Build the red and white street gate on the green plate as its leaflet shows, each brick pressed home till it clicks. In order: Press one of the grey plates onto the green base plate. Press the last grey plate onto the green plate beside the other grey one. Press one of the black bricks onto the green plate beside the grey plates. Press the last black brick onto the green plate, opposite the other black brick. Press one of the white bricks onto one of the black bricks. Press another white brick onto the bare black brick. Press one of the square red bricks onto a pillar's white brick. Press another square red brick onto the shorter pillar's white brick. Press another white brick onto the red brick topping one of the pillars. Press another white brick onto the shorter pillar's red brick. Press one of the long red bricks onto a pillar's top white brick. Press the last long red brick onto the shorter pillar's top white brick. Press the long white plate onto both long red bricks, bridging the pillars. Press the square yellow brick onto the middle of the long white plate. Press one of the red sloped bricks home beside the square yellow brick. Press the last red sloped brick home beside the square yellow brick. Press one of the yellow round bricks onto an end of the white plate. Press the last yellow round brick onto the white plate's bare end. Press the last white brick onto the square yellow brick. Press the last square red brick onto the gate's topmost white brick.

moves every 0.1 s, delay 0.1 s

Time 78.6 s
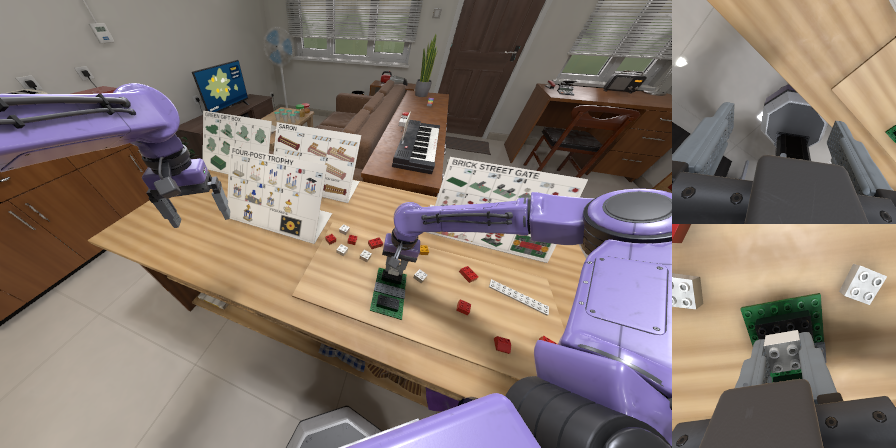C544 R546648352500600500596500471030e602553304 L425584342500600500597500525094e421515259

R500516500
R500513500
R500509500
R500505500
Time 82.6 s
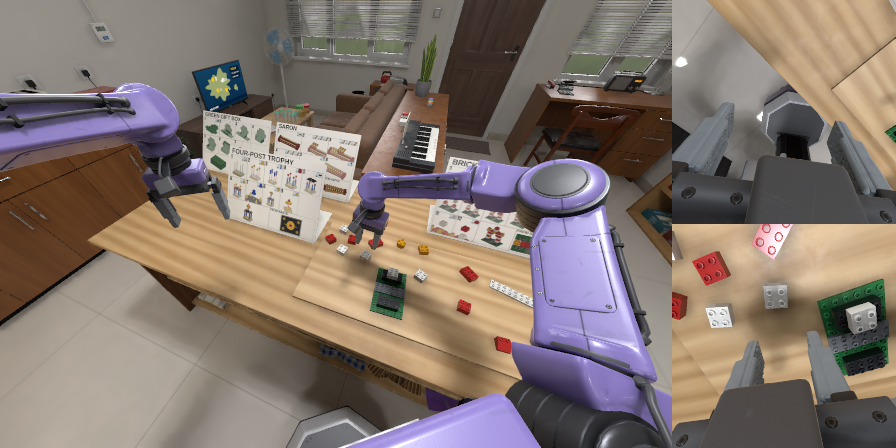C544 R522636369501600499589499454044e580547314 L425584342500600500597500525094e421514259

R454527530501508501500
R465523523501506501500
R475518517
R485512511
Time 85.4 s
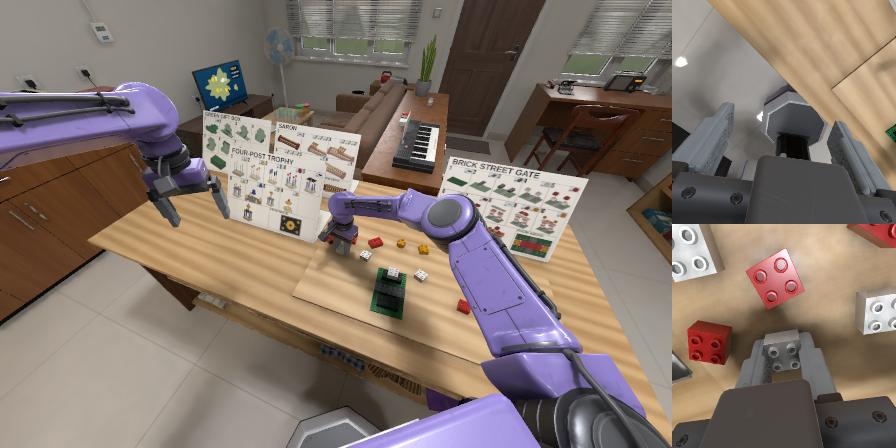C544 R505660381500600500583500444030e553569322 L425583342500600500597500525094e421515259

R520470469500496500500
R529468454500493500500e551454490
R536471443499491500500e560456484
R540475437499489500500e562461479
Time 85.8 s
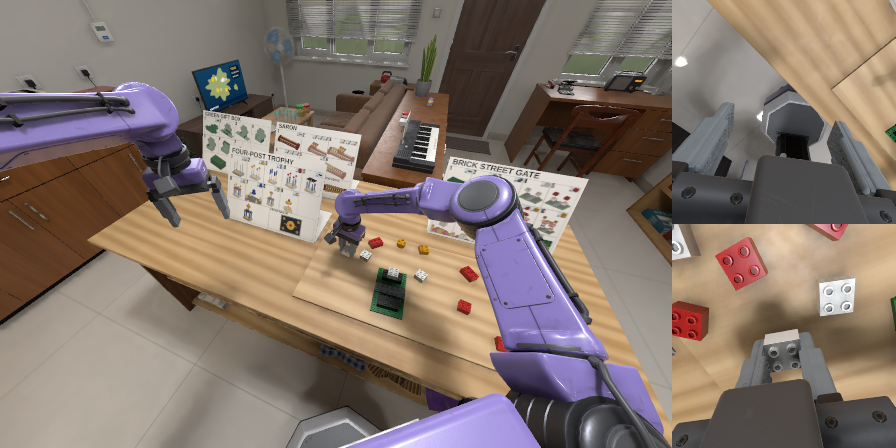C544 R511652372500600501585501448031e562558321 L425584342500600500597500525094e421515259

R541480434498489500500e560468475
R542484433499489499500e559474471
R542489432499489499500e557481468
R541492433499489499500e556488466
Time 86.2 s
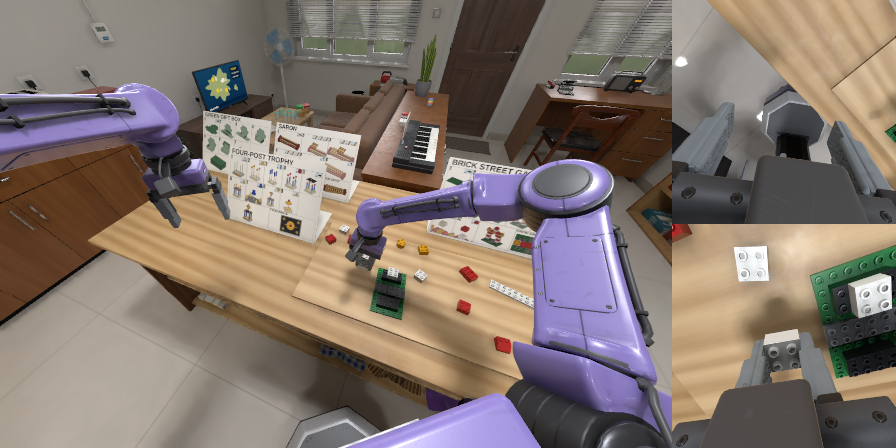C544 R524646352500600501591501458030e582547314 L425584342500600500597500525094e421515259

R537497438499490500500e550495468
R532501447499491500500e541500472
R524506460e531504479
R517509472499496499500
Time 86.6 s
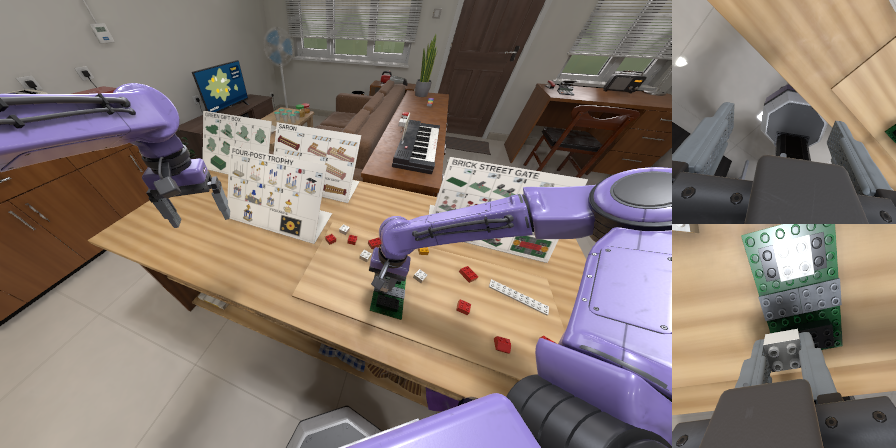C544 R535645334499600501595501468030e598545304 L425584342500600500597500525094e421515259

R510508483
hold
hold
R500501499
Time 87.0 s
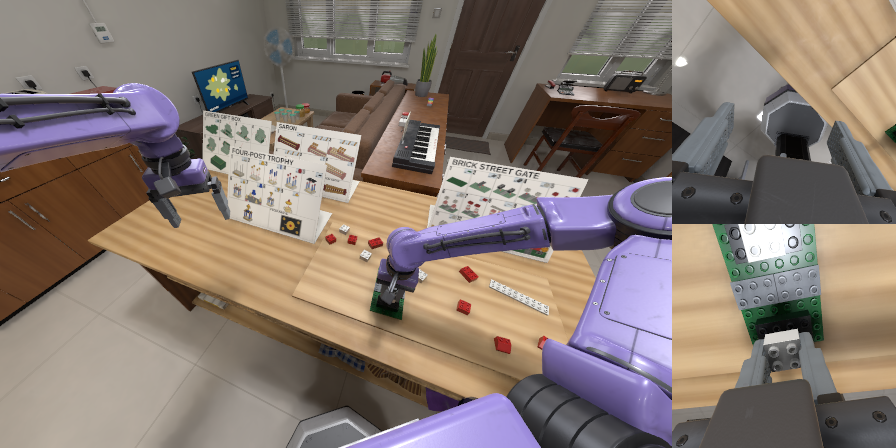C544 R539647329500600500595500470030e603546301 L425584342500600500597500525094e421515259

hold
hold
R500506500
R500512500
R500516500
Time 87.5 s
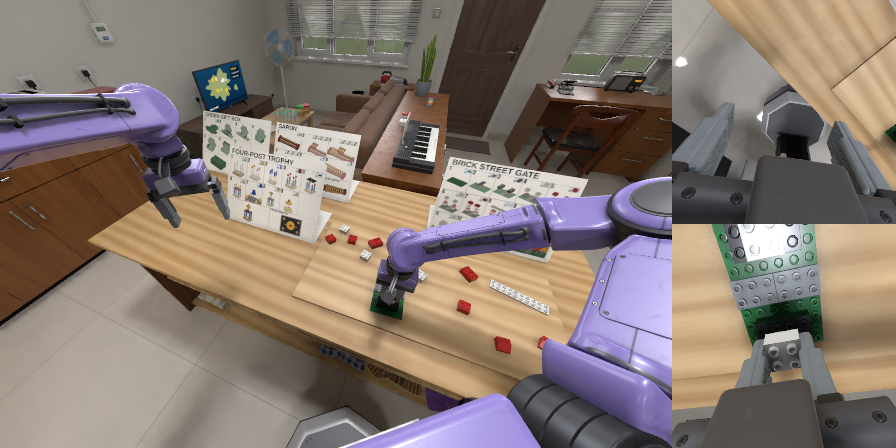C544 R539647329500600500595500470030e603546301 L425584342500600500597500525094e421515259

R500516500
R500513500500499501500
R500509500
hold
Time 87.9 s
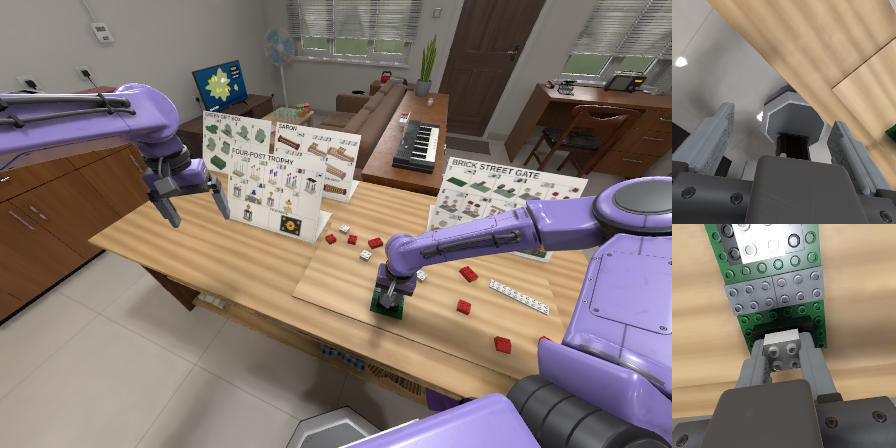C544 R539652328500600500595500470030e601547303 L425584342500600500597500525094e421515259

R500503499500500500500
hold
hold
hold
